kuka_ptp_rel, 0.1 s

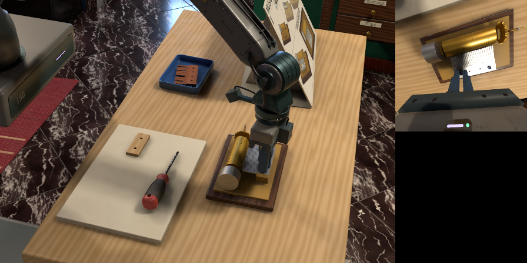R joints -15 69 -35 66 40 56 166, 708 -26 59, -1 0 -100, 16 99 -1, 7. Torso joints 596. Base. Camera 825 -1094 898, -20 79 -58, 96 27 4

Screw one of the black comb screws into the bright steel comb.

PTP_REL {A1 0.54, A2 -0.34, A3 1.20, A4 0.00, A5 -1.37, A6 -0.45, A7 -5.82}
GRIP(22.5)
